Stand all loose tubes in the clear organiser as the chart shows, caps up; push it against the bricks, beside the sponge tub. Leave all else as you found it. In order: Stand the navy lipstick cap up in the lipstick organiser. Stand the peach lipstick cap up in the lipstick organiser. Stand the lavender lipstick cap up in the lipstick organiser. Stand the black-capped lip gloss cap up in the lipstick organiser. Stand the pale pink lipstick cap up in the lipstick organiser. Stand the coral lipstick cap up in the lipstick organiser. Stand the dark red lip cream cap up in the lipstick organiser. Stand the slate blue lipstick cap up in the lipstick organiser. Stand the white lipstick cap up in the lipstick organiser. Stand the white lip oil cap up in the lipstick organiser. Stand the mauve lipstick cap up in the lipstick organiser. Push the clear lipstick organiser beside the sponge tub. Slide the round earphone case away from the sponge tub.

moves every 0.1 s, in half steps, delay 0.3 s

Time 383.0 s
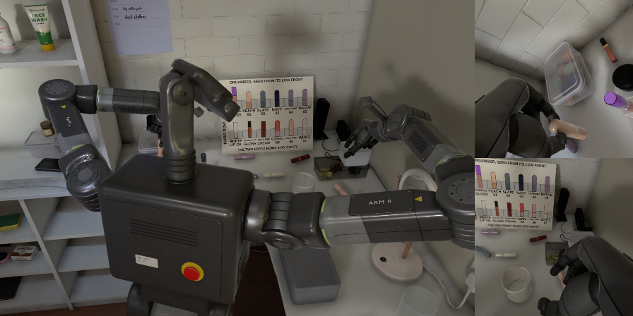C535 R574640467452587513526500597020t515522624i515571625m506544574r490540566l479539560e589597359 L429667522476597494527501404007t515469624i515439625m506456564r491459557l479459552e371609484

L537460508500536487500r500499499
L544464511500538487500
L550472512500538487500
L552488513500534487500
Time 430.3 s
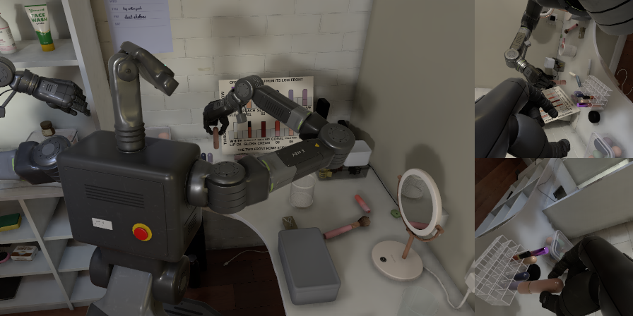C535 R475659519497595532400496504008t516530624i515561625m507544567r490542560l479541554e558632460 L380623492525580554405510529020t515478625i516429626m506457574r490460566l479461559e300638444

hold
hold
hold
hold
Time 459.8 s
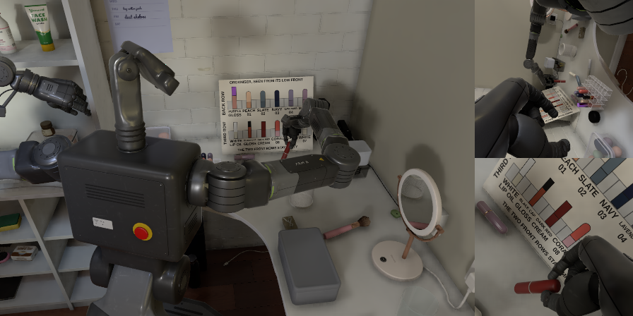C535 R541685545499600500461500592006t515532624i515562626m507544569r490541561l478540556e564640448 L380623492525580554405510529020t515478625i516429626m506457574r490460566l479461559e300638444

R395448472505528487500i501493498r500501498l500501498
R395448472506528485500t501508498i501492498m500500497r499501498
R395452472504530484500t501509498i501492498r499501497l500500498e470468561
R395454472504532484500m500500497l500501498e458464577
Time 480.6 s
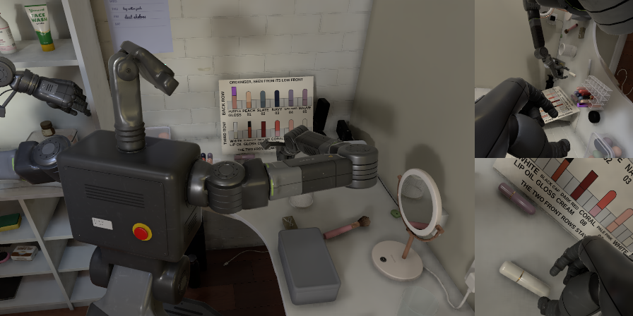C535 R537702526500600500486500599019t515523625i515571626m506543574r490541566l478539559e569630433 L380623492525580554405510529020t515478625i516429626m506457574r490460566l479461559e300637444

R500504500e499494506
hold
hold
R501502498498500499500i500501500
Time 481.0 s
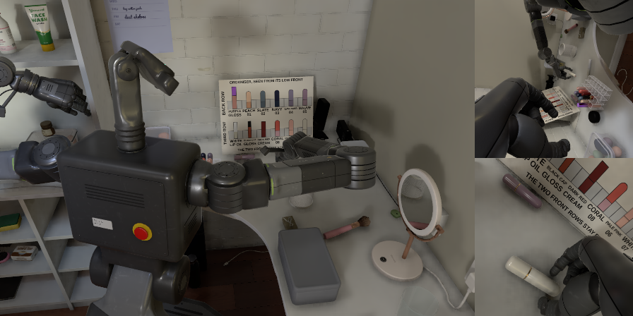C535 R536707526500600500486500599019t515523625i515571626m506543574r490541566l478539559e569630435 L380623492525580554405510529020t515478625i516429626m506457574r490460566l479461559e300638444

hold
Ri499501500
R503500499
hold
R503498499t500506500i500495500
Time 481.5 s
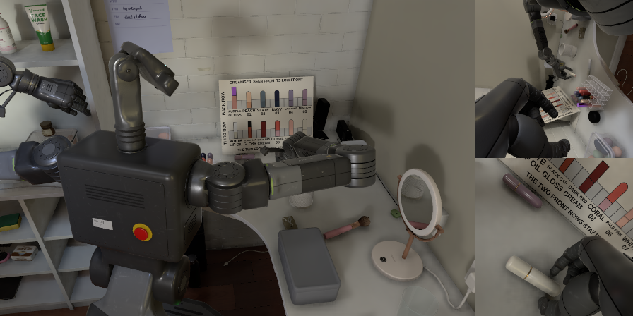C535 R536707526500600500486500599020t515523625i515571626m506543574r490541566l478539559e569630435 L380623492525580554405510529020t515478625i516429626m506457574r490460566l479461559e300638444

R503498499i500494500
Ri500494500
Rt500505500i500494500
Rt500504500i501494500
Rt500504500i501493500
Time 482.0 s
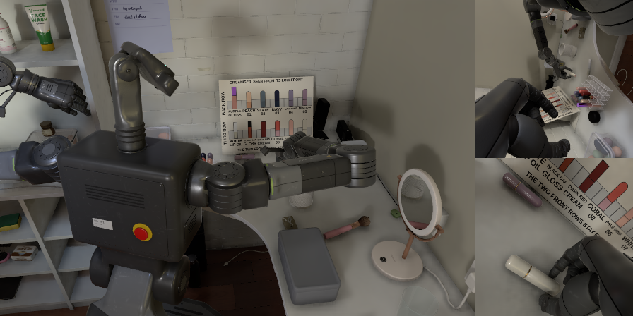C535 R537707526500600500486500599013t515527625i515567626m506543574r490541566l478539559e569630435 L380623492525580554405510529020t515478625i516429626m506457574r490460566l479461559e300638444

Ri500497500
Rt500501499i500497499
R498494499m500500499r500500499l501500499
R498484499
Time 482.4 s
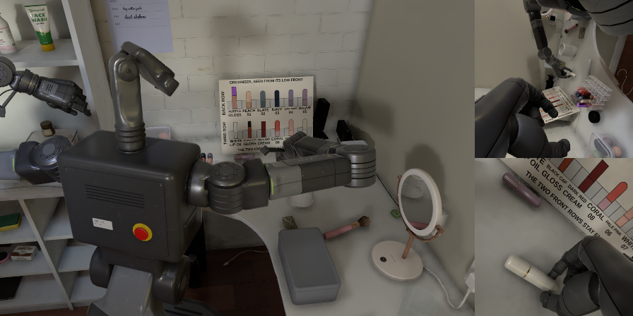C535 R537707526500600500486500599007t515530625i516562626m506543574r490541566l478539559e569630435 L380623492525580554405510529020t515478625i516429626m506457574r490460566l479461559e300638444

R491470500
R485458499501500498500
R472450497500500496500
R463450497500500496500
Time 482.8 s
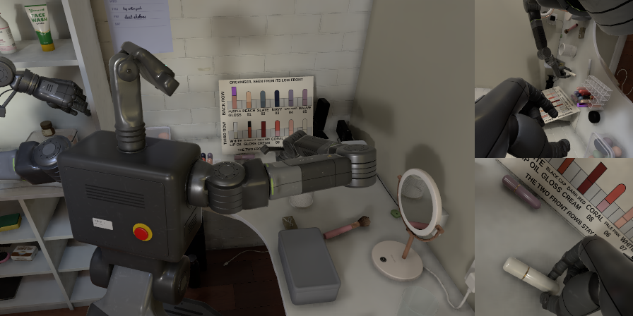C535 R536705526500600500486500599008t515529624i516562626m506544573r490540565l479539559e569630434 L380623492525580554405510529020t515478625i516429626m506457574r490460566l479461559e300638444

R454458494500500496500
R449468494500500496500
R452476493500500496500
R460486495
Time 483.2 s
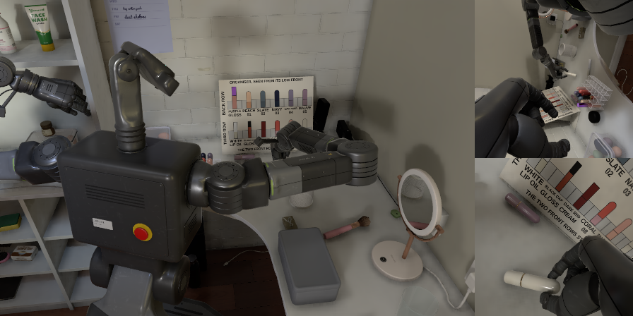C535 R531696525502600500486500599008t515530624i516561626m506544573r490540565l479539558e569628434 L380623492525580554405510529020t515478625i516429626m506457574r490460566l479461559e300638444

R474494498
hold
hold
hold
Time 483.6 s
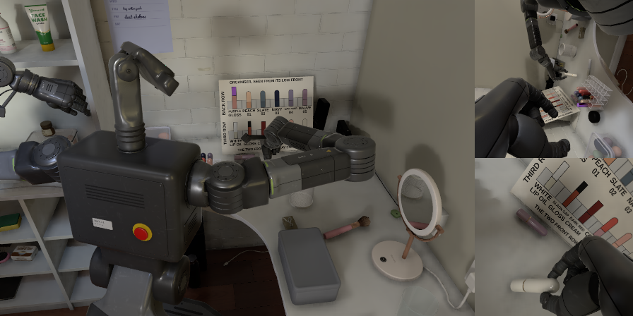C535 R522692524505600500486500599008t515530624i516561626m506544573r490540565l479539558e569626437 L380623492525580554405510529020t515478625i516429626m506457574r490460566l479461559e300638444

hold
hold
Rt501505499i500498499m500500499r500500499
R498496499t501506499i500497499m500500497r500500498l500501498
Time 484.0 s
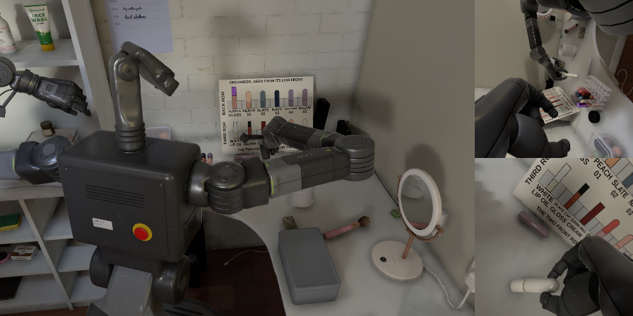C535 R521692524505600500486500599008t515530624i516561626m506544573r490540565l479539558e568626437 L380623492525580554405510529020t515478625i516429626m506457574r490460566l479461559e300638444

R492484498501500498500r500500497
R480468499i500496499m500500497e495482509
R456454498502508492500m500500498r500501498l500500498e489472530
R430446495504516484500r500501498
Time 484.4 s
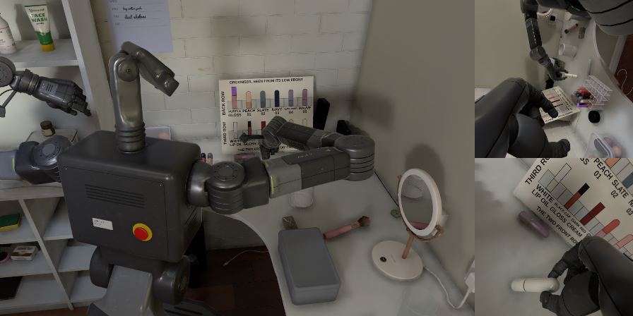C535 R521691524505600500486500599007t516531624i515562625m506544571r490540563l479540557e568626438 L380623492525580554405510529020t515478625i516429626m506457574r490460566l479461559e300638444

R416442497503524477500
R415436499504526475500t500505499i501495499m500500499
R418438498503528472500t500506498i501494498m500500498r500500499l500501499
R421440495501528471500t500507498i501493498m500500497r500501498e411440611
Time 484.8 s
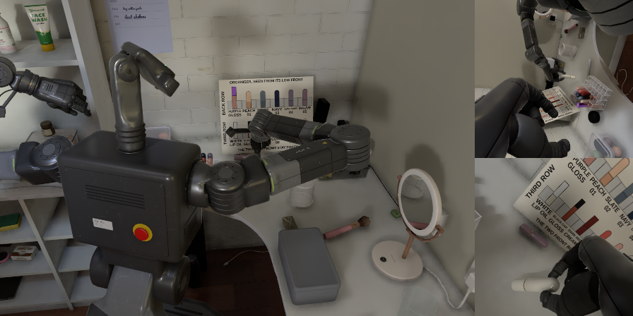C535 R512683523512599502493499600007t516531624i515562626m506544569r490541561l478540555e566622443 L380623492525580554405510529020t515478625i516429626m506457574r490460566l479461559e300638444

R419442496499530472500t501508498i501492498m500500497l500501498e394432609
R418446498498528474500t501509498i501492498m500500497r500501497l500501498
R413456498497526476500m500500497e373446587
R418466498498522478500m500501498r500501498l500501498e373442567
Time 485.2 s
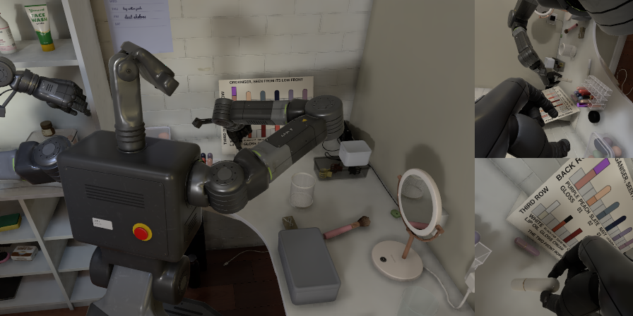C535 R496671522530595500511497599006t515531624i516561625m506544567r490542560l478541554e553612463 L380623492525580554405510529020t515478625i516429626m506457574r490460566l479461559e300638444

R434484497498514486500m500501498r500501498e391442540
R454498497499508493500e426458520
R477504497e462476507
R495502497t500505498i501494498
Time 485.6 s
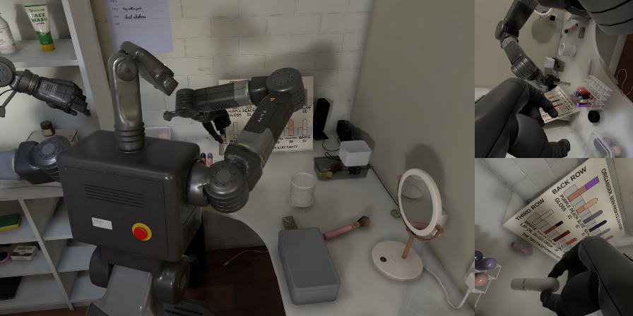C535 R479663521544589492528495596006t516532624i515561626m506545564r490543557l478542551e524598481 L379623492525580554405510529020t515478625i516429626m506457574r490460566l479461559e300638444

Rt500504499i501496499m500499502r500499502l501499501
Rm500499503r500499503l501499502
Rm500499504r500499503l501499503
Ri500496499r500499502
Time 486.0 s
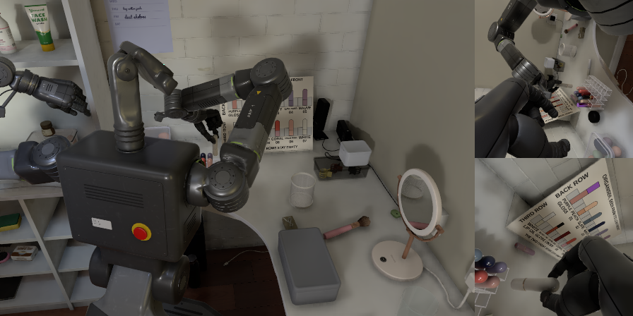C535 R476663521545589491529495595007t515531624i516561625m506545563r490543556l478542551e520595482 L380623492525580554405510529020t515478625i516429626m506457574r490460566l479461559e300637444

hold
hold
hold
R503514499498500499500
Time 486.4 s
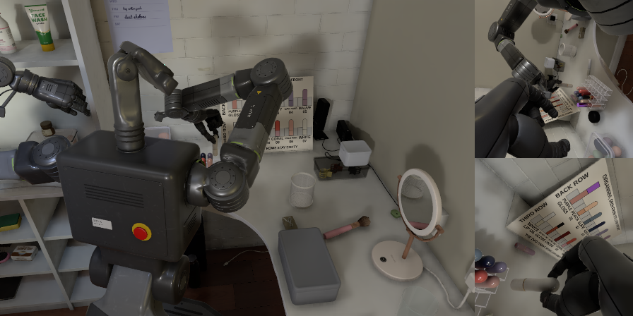C535 R476663521545589491529495595007t515531624i516562626m506544567r490541560l479541554e520595482 L379623492525580554405510529020t515478625i516429626m506457574r490460566l479461559e300638444

R503532499497500496500
R503548499
R501554498
R501550498
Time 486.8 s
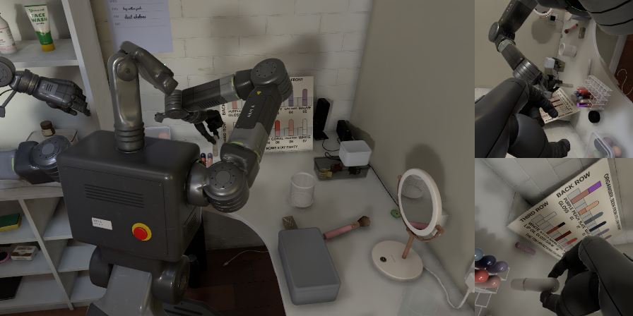C535 R476666521546588490529495596007t515531624i515562626m506544567r490541560l479541554e519596483 L380623492525580554405510529020t515478625i516429626m506457574r490460566l479461559e300638444

R501544498
R503538499e493516510
R503538499
R501540498
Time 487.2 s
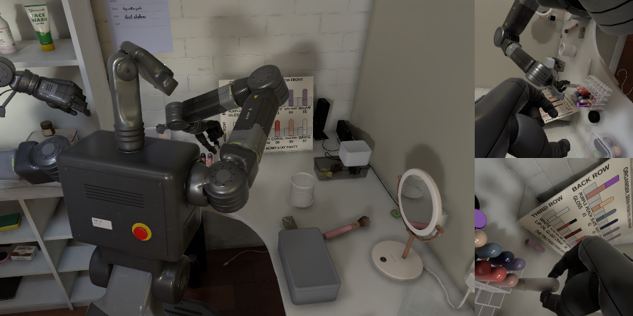C535 R476675521546588490529495596007t515531624i515562626m506544567r490541560l479541554e518601486 L379623492525580554405510529020t515478625i516429626m506457574r490460566l479461559e300638444

R501544498
R501538498
R503526499t500503499i500497499m500500501r500500501
R501514498t500501500i500499500r500500501
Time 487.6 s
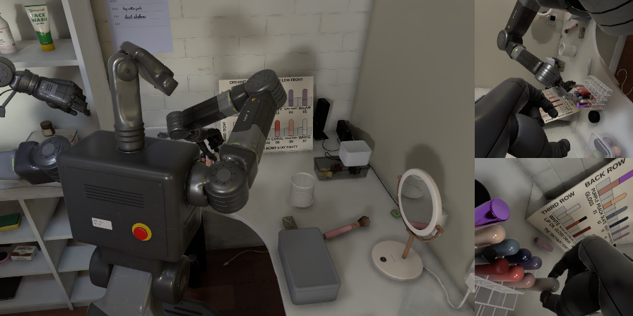C535 R476683521546588490529495596007t515531624i515562626m506544567r490541560l479541554e516605488 L379623492525580554405510529020t515478625i516429626m506457574r490460566l479461559e300638444

Rt500499500i500501500m500500499r500500499
Rt500499500i500501500m500500499r500500499
Rt500498500i500502500
R503498499t500497500i500503500
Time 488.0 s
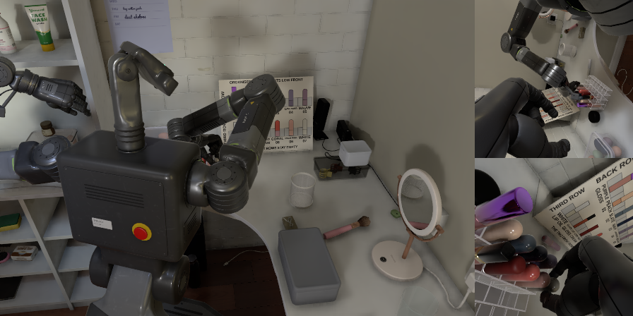C535 R476688521546588490529495596007t515531624i515562626m506544568r490541560l479541554e516609489 L380623492525580554405510529020t515478625i516429626m506457574r490460566l479461559e300638444

Rt500496500i500504500
Rt500497500i500504500m500500502r500500502l500500502
Rm500501504r500498503
Rr500498503
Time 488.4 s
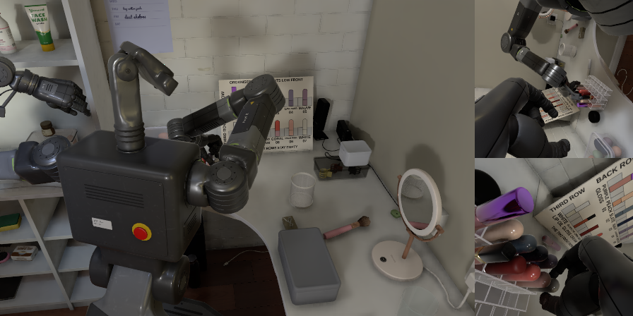C535 R476688521546588490529495596011t515528624i515565626m506544567r490541559l479541554e516609489 L380623492525580554405510529020t515478625i516429626m506457574r490460566l479461559e300638444

Rm500501504r500499503l500500502
hold
Rr500500502
Rm500500502r500500502l500499501
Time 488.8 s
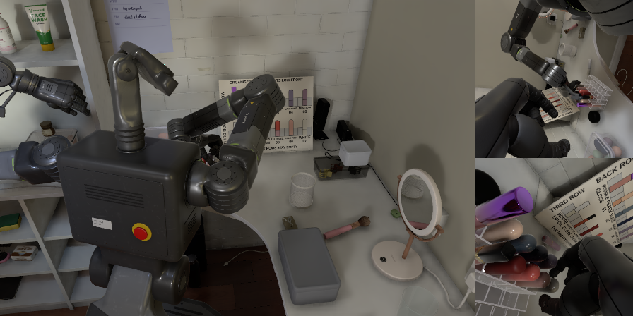C535 R476688521546588490529495596016t515526624i515568626m506545571r491539563l478541556e516609489 L380623492525580554405510529020t515478625i516429626m506457574r490460566l479461559e300638444

Rl501498502
Rm500499501
R501488498m500499501
R501470498
R507460490501504503500t500499500i500501499
R518468473501512507500
R527482460503520511500e532488483
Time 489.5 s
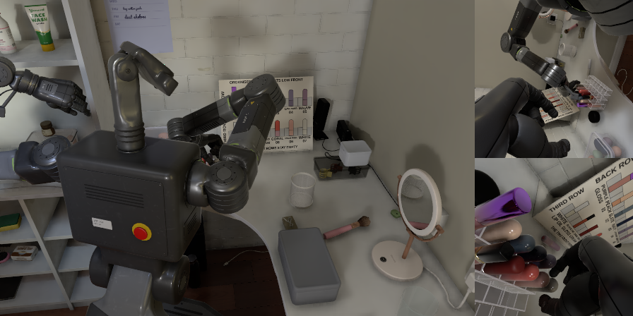C535 R476687521546588490529495596015t515526624i515568626m507544574r491540566l479539559e516609489 L380623492525580554405510529020t515478625i516429626m506457574r490460566l479461559e300638444

R530496455504528513500t500499500e535498484
R529504457505534516500e531494484
R528510458507536517500e523490485
R527510462510536516500e522486484
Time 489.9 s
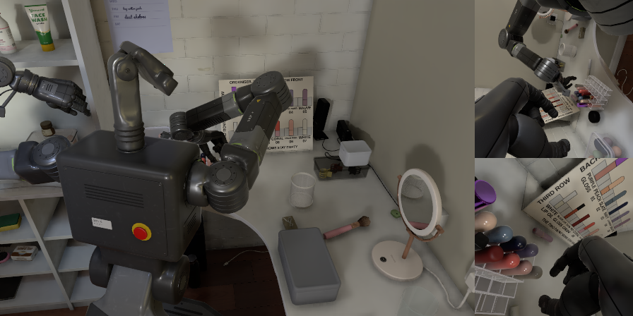C535 R479682515541591488538495592016t515525624i516569625m507544574r491540566l479539559e520606486 L380623492526580554405510529020t515478625i516429626m506457574r490460566l479461559e300637444

R526514464510536516500e525498486
R525514466510536516500e529514488
R523516465510534514500e531516489
R523516465510534514500
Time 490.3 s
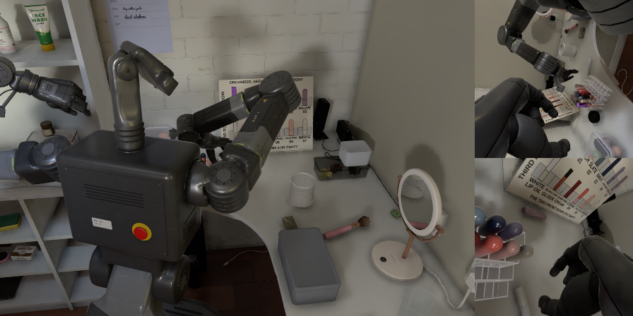C535 R484684508526595485559497581017t515524624i516569625m507544574r491540566l479539559e526604483 L379623492526580554405510529020t515478625i516429626m506457574r490460566l479461559e300638444

R523514465511534513500
R524518463513536514500
R524520463514536512500
R524522463515534510500
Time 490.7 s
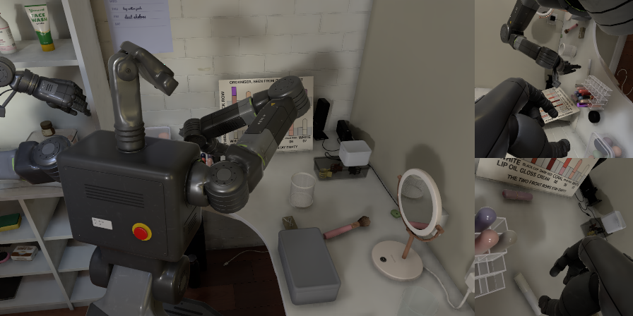C535 R488688500511599488579499562017t515524624i516569625m507544574r491540566l479539559e533608480 L380623492525580554405510529020t515478625i516429626m506457574r490460566l479461559e300638444

R525522461514532507500
R522520462511526506500
R518518469507518504500
R514512478504510502500
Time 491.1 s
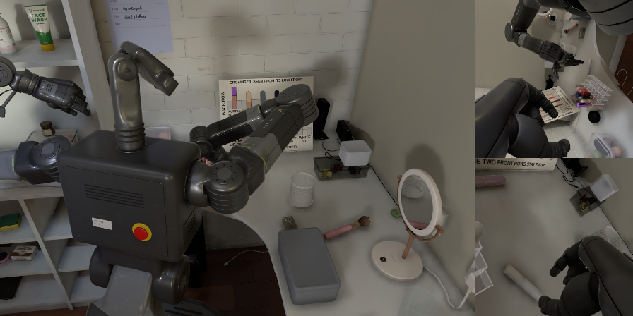C535 R493692493502600496591500542017t515524624i516569625m507544574r491540566l479539559e539613477 L380623492525580554405510529020t515478625i516429626m506457574r490460566l479461559e300638444

R508506489
hold
hold
hold
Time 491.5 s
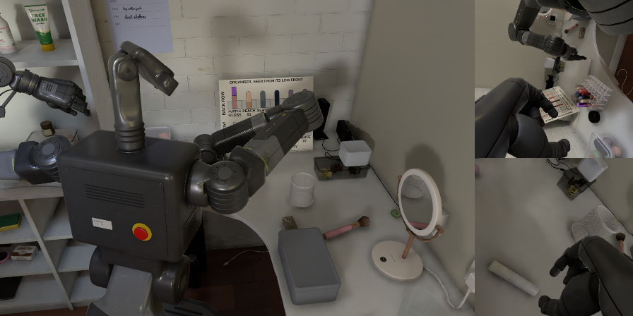C535 R495695489500600500594500534017t515524624i516569625m507544574r491540566l479539559e541615476 L379623492525580554405510529020t515478625i516429626m506457574r490460566l479461559e300638444

R498510508
R496524516
R494540515e489520517
R496546512502500501500e487526516
R500544504e492526511
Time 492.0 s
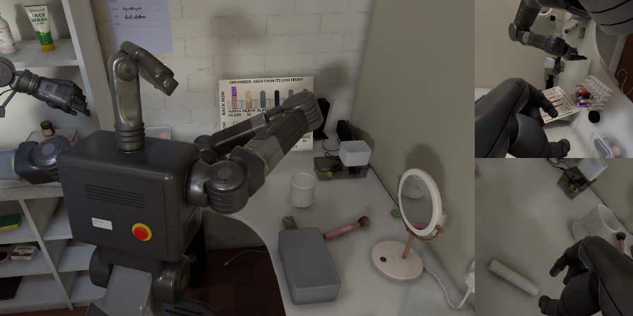C535 R495696489500600500594500534017t515524624i516569625m507544574r491540566l479539559e541616477 L379623492525580554405510529020t515478625i516429626m506457574r490460566l479461559e300638444

R501534503
R500520500
R500512500
hold
